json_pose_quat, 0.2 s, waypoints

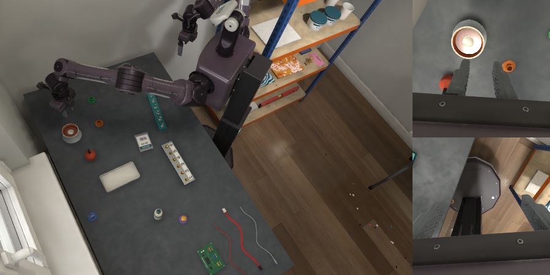R 287 -112 255, 0 0 -100, 0 -100 0, 110. L 544 495 182, -1 0 -100, 11 -99 0, 32. Base. Camera -180 996 1489, 9 -49 -87, -87 -47 18
{"right": {"position": [0.287, -0.112, 0.255], "rotation": [0.001, 1.000, 0.000, -0.001], "gripper": 0.110}, "left": {"position": [0.544, 0.495, 0.182], "rotation": [0.001, 0.999, 0.053, -0.004], "gripper": 0.032}, "base": [0.000, 0.000, 0.000]}

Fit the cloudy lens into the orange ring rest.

{"right": {"position": [0.286, -0.112, 0.256]}, "left": {"position": [0.559, 0.498, 0.177], "rotation": [0.001, 0.999, 0.053, 0.000]}}
